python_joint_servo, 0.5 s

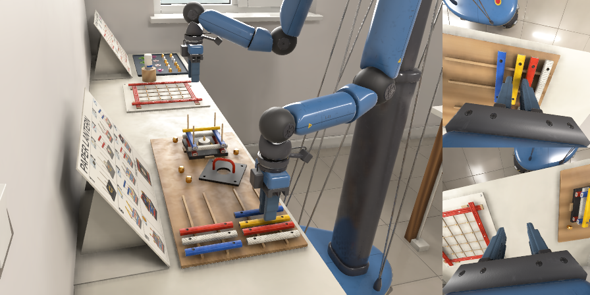R joints 19 7 104 0 -111 -19, 451 -343 169, 1 0 -100, 0 100 0, 45. L joints 20 -1 92 0 -91 -21, 409 339 52, 0 0 -100, 0 100 0, 20. Torso joints 805. Base. Camera 721 1027 611, -24 -85 -47, -97 25 3
right.servo_j([0.333, 0.123, 1.812, 0.005, -1.931, -0.334])
right.gripper.move(0.045)
left.servo_j([0.357, -0.013, 1.606, -0.003, -1.590, -0.359])
left.gripper.move(0.020)
torso.move(0.805)
base.move(0.000, 0.000, 0.000)

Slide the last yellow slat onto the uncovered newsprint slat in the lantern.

left.servo_j([0.357, -0.016, 1.588, -0.002, -1.569, -0.352])
